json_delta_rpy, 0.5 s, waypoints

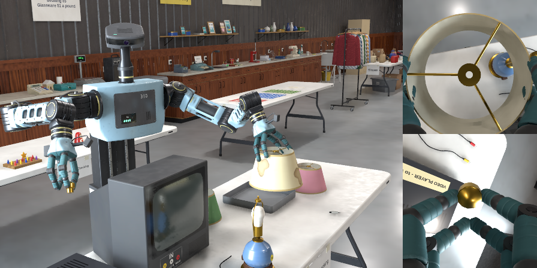R 563 -511 440, 46 -23 -86, 58 -65 49, 20, tips 19 -18 130, 19 18 131, -19 6 127, -19 -5 127. L 637 275 399, 53 5 -84, 9 -100 0, 112, tips 19 71 128, 19 -73 127, -19 -75 126, -19 74 126. Base. Camera 1783 -990 857, -76 61 -22, 63 78 -2

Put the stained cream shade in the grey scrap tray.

{"right": {"position": {"x": 0.1, "y": -0.4, "z": 0.2}, "grip": 0.05, "thumb": {"thumb_x": 0.0, "thumb_y": 14.4, "thumb_z": -5.3}, "index": {"index_x": 0.0, "index_y": -24.3, "index_z": -11.1}, "middle": {"middle_x": 0.0, "middle_y": -11.0, "middle_z": -5.5}, "ring": {"ring_x": 0.0, "ring_y": 11.0, "ring_z": -5.5}}, "left": {"position": {"x": -54.8, "y": 134.7, "z": -88.2}, "rotation": {"roll": 0.0, "pitch": 0.5, "yaw": 13.7}, "thumb": {"thumb_x": -0.3, "thumb_y": -18.2, "thumb_z": 5.5}, "index": {"index_x": 0.0, "index_y": 26.1, "index_z": 7.2}, "middle": {"middle_x": 0.0, "middle_y": 31.0, "middle_z": 9.0}, "ring": {"ring_x": 0.0, "ring_y": -27.4, "ring_z": 8.2}}, "base": {"forward": -0.1, "left": -0.2, "turn_left": -0.1}}
